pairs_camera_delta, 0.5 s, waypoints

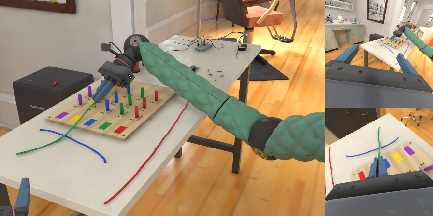R -200 -32 1133, -57 78 -25, -70 -31 64, 3. L -259 118 524, -21 -36 91, 98 -2 22, 110. Camera 1367, -1 -90 -44

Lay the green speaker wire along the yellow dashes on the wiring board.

R: position x=-8 y=-52 z=+154 rotation rx=+0.8 ry=+9.2 rz=+3.3 grip=+3 | L: position x=+0 y=+0 z=+0 rotation rx=+0.1 ry=+0.0 rz=+0.0
